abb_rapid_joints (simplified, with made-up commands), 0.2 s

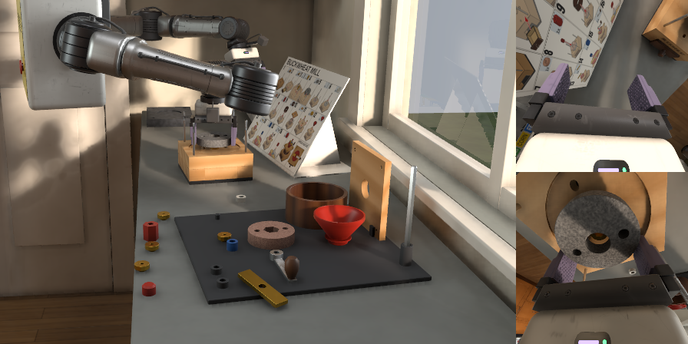R joints 77 35 -93 127 75 -88 23, 370 -99 102, 0 0 -100, 94 -35 0, 93. L joints 84 47 -85 100 98 -65 -24, 562 164 200, 12 -46 -88, -96 -26 0, 94. Torso joints 353. Base. Camera -142 -1784 563, 34 89 -30, 94 -35 2
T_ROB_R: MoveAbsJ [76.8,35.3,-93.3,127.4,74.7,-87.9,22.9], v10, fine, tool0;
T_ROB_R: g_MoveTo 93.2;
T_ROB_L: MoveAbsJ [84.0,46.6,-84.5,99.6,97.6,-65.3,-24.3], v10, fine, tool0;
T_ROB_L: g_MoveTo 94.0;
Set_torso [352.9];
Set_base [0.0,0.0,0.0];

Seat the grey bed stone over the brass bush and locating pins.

T_ROB_R: MoveAbsJ [75.9,35.4,-93.8,127.1,73.4,-87.4,22.7], v50, fine, tool0;
T_ROB_R: g_MoveTo 84.0;
